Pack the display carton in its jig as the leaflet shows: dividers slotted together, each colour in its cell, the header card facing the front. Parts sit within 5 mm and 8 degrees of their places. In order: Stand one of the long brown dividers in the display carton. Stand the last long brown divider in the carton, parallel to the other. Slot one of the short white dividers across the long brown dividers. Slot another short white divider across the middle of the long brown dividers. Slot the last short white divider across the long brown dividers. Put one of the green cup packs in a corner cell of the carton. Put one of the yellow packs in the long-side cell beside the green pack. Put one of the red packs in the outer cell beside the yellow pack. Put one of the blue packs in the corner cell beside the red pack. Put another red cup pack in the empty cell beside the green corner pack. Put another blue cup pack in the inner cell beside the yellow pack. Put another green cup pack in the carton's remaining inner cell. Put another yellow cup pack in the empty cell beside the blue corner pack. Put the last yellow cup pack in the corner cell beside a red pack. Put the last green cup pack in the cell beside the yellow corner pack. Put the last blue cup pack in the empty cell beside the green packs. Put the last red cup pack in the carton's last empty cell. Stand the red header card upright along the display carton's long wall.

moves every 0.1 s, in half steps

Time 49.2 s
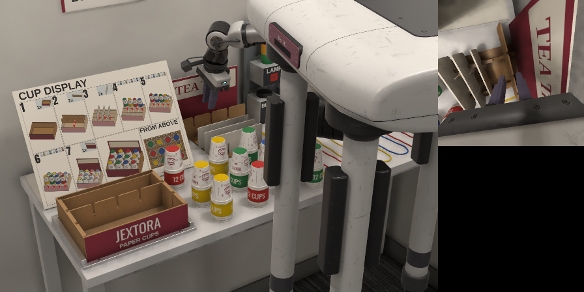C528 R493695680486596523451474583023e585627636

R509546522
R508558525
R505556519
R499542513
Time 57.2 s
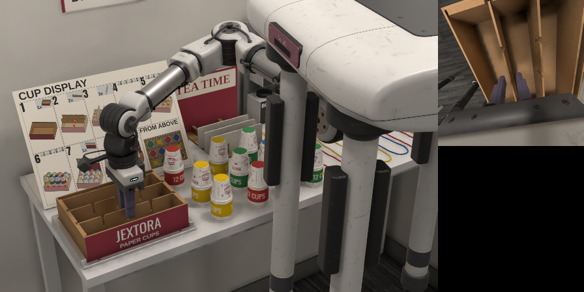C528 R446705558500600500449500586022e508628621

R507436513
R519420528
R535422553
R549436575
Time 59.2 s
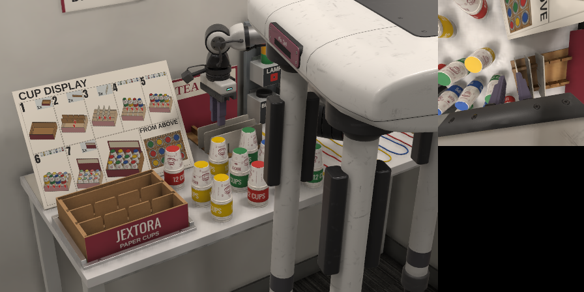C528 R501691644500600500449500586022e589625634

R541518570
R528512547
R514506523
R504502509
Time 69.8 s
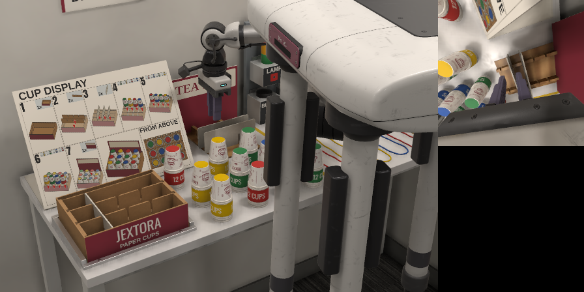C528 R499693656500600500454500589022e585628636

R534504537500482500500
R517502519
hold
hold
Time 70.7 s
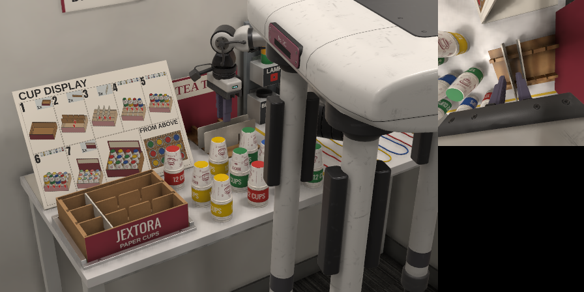C528 R505698660500600500449500586022e591631635

R515556503
R506542501
R500522500
hold
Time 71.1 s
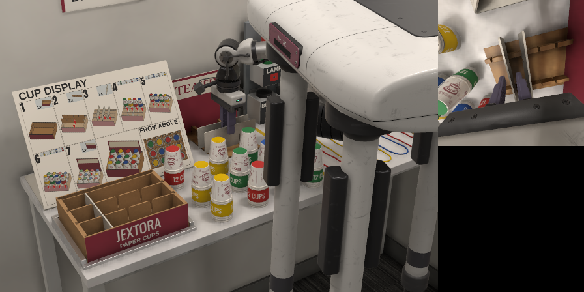C528 R507706660500600500449500586022e592636635

hold
R500500500501500498478
hold
R500500500500500500500
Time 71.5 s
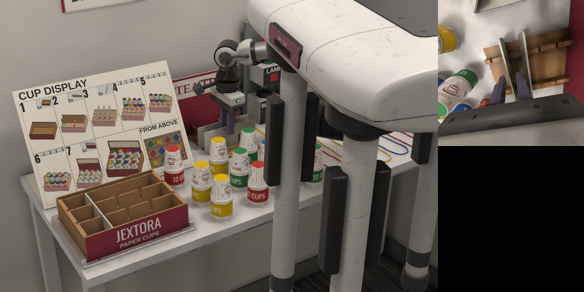C528 R507707660501600500449500586022e592635635

hold
hold
hold
hold
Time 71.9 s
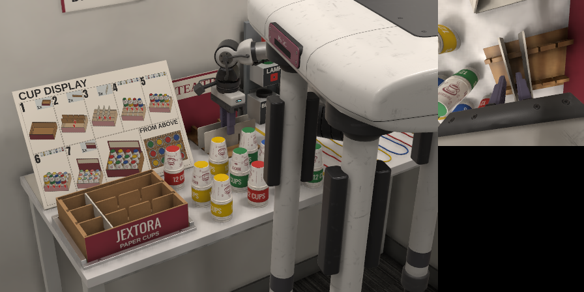C528 R507707660500600500449500586022e592636635

hold
hold
hold
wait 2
R500484500
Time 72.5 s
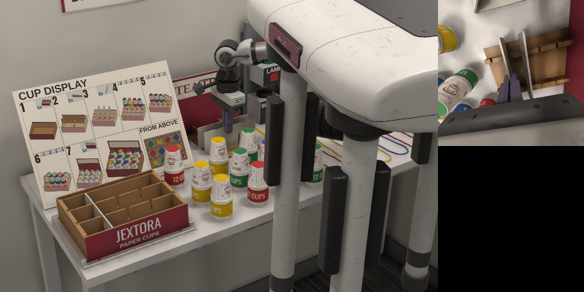C528 R507707660500600500449500586002e592636635

R500468500
R500450500500502500500
R497442497500504500500
R493430487500512500500e497470497
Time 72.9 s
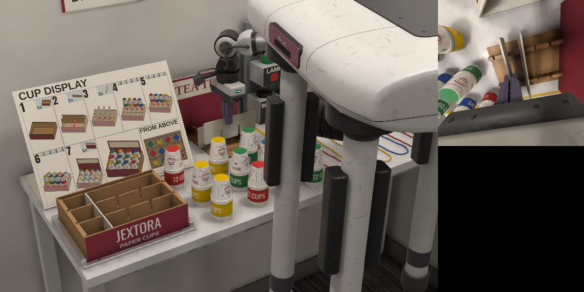C528 R507698660500600500450500587002e592631634

R484420475500520500500
R473416457500530500500
R463422441500538500500
R456436428498540500500
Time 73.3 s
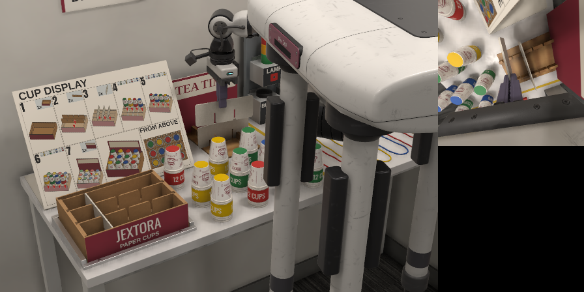C528 R503684654500600501464499593002e590623634

R453450423498540500500
R448466420498540500500
R445476416498542500500
R444484413498542500500
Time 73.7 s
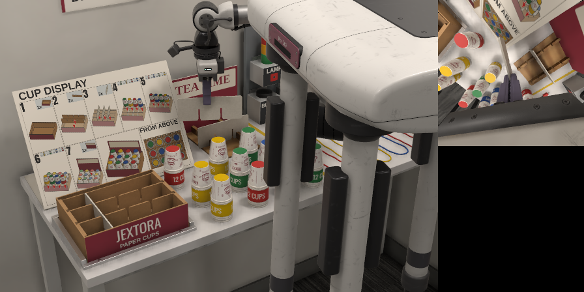C528 R491674637500600500495500600002e581615634

R443490409498542500500e436488507
R441498407498540500500e431506512
R441502407498540500500e422504508
R439506406500542500500e416494501
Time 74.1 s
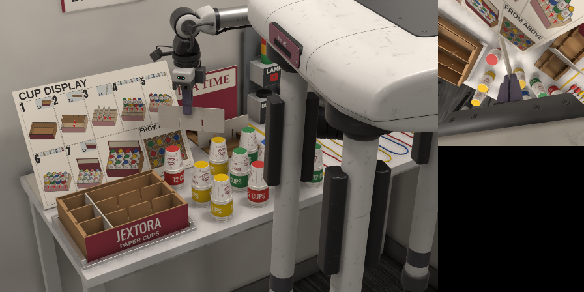C528 R479673618500600500523500597002e567613635

R438510404500542500500e410510503
R438514404498542500500e407514499
R436518404498540500500e403504490
R436520402498540500500e400490478
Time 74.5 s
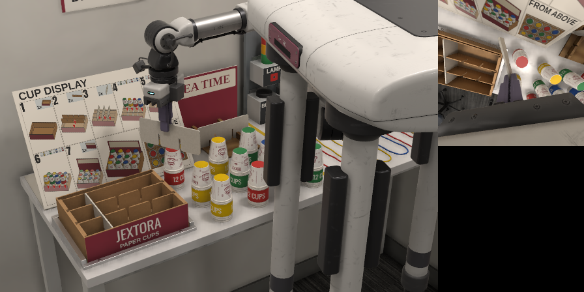C528 R466676599500600500550500586002e549614635

R436522402500542500500e397490471
R434524405500542500500
R435526407500540500500
R436526410500540500500
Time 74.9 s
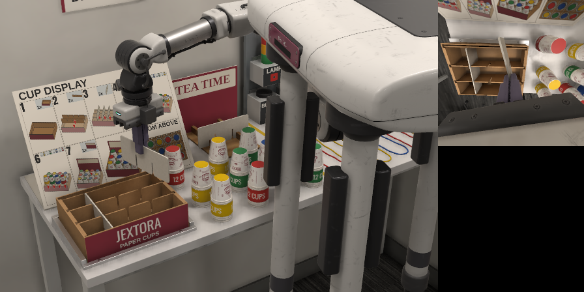C528 R453680580501600501572499569002e528612628

R441526417500536500500
R454520435498528500500
R469514456498520500500
R485508479
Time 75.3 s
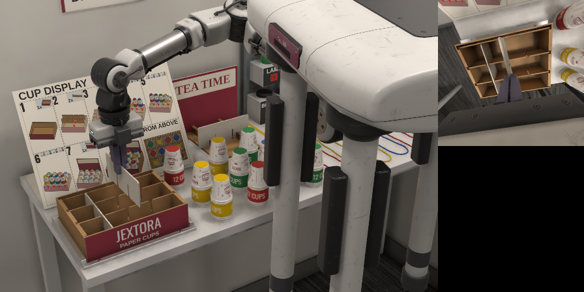C528 R443684568501600501584499554002e513613621

hold
hold
hold
R498514500502500500500
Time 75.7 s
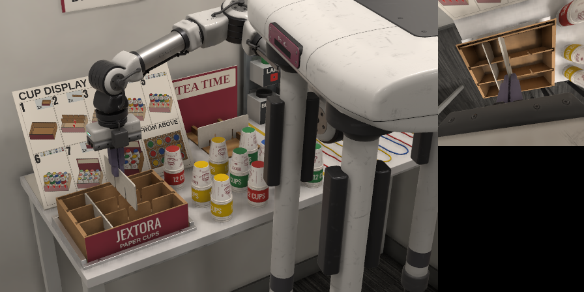C528 R442685566501600500586499551002e512613620

R498530500502500501500
R500542500
R502544501
R500550502
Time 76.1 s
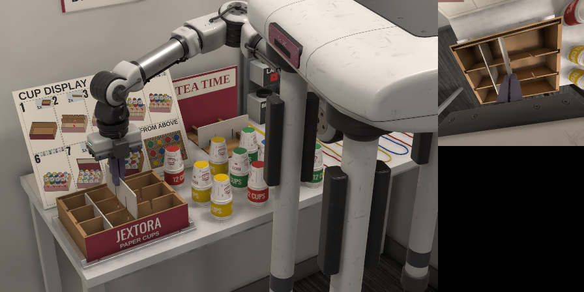C528 R442692566500600501586499551002e511616620

R500558500
R500560500
R502556500
R500544500
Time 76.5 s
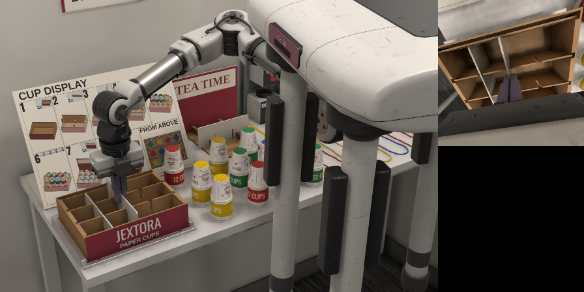C528 R442704566500600501586499551002e509622621

R500530500500500500520
R500516500
hold
hold
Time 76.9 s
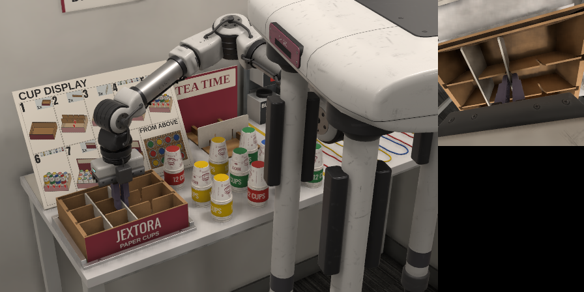C528 R442708566500600501586499551014e508624621

hold
hold
hold
hold
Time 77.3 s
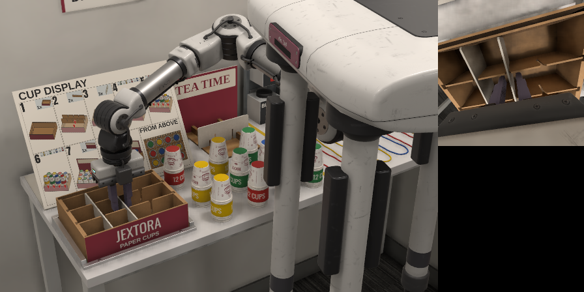C528 R442708566500600501586499551022e508624621

hold
R500484500
R500466502
R503438505500494500500
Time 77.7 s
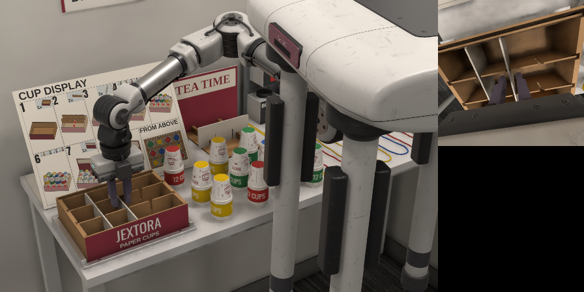C528 R442704567500600501586499551022e509622621

R508420515500486500500
R516412531500476500500
R526418549500468500500
R534434564500464500500
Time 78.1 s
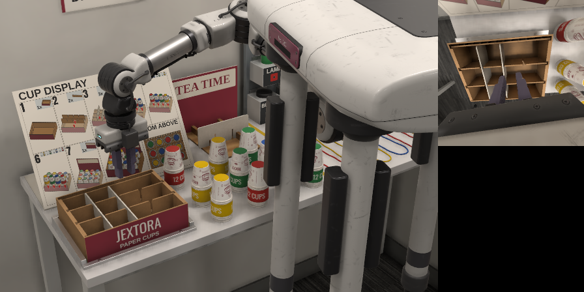C528 R446687574500600501575500566022e517615624

R538450573500462500500
R541466579502462500500
R542478582502462500500
R543488584500462500500
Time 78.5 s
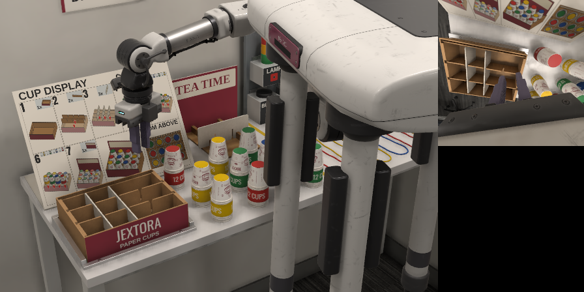C528 R455680589499600501555499583022e532613630

R546494588500460500500
R546502592500460500500e577528529
R546506592502462500500
R547512594500462500500
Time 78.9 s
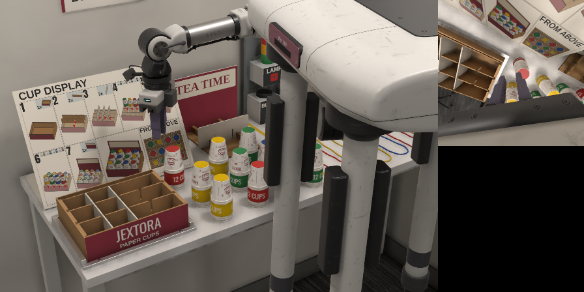C528 R464681607499600501531499595022e548617636

R547514596502462500500
R550518597500462500500
R550520597502462500500
R550522597500462500500
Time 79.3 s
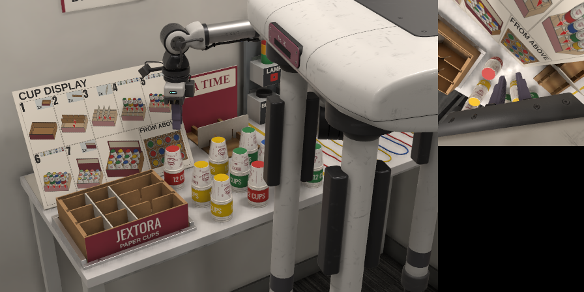C528 R475684626499600500504500600022e563622638

R549522595502462500500
R550522597502462500500
R550522597502460500500
R550522597500460498500
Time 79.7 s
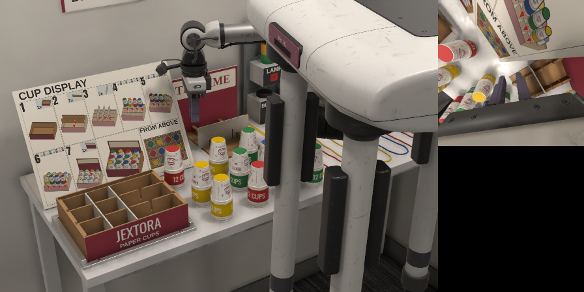C528 R485689646499600500478500597022e574627638

R551520595501462498500
R550518591502464500500
R547516584502466500500
R536512565502474500500
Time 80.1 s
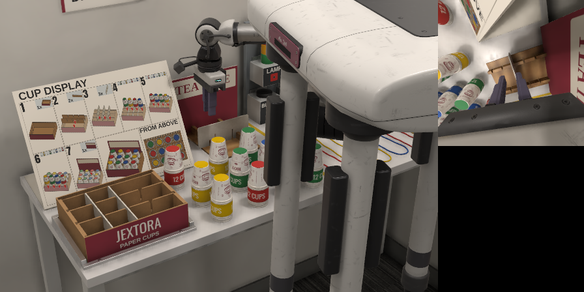C528 R494692661500600500457500590022e581631638

R525508543502482500500
R511504522
R504502507500496500500
hold
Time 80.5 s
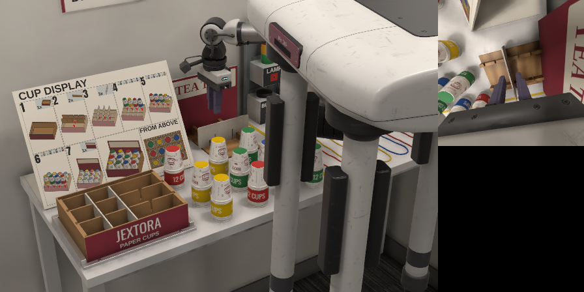C528 R497693667500600500449500586022e582632637

hold
hold
R507510503
R515524505
R524546505
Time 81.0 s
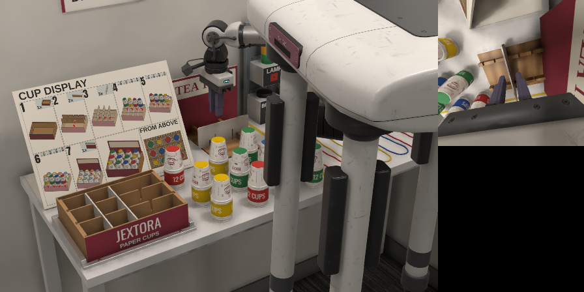C528 R499696668500600500449500586022e584633637

R524558505
R515558503
R506544501
R502522500
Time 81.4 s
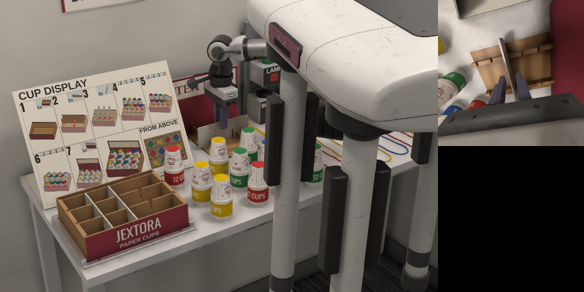C528 R502706668500600500449500586022e586638637

R500508500
hold
R500500500500498500478
hold
hold
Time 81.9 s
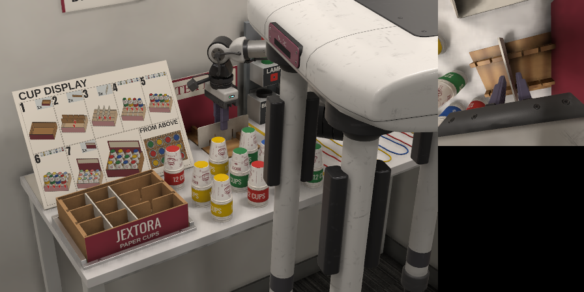C528 R502707668500600500449500586022e586639637

hold
hold
hold
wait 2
R500484500
